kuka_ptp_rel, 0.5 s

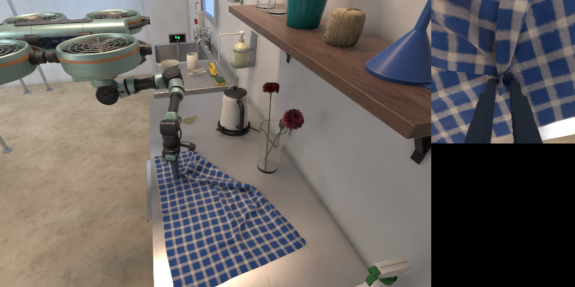R joints 1 100 101 106 84 77 -85, 308 -325 19, 1 0 -100, -34 -94 0, 16. Torso joints 563. Camera 310 -1120 784, 17 77 -61, 98 -22 -1

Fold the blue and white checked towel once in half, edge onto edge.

PTP_REL {A1 -1.51, A2 4.22, A3 -6.33, A4 -1.10, A5 -6.02, A6 5.06, A7 7.58}
GRIP(40.7)
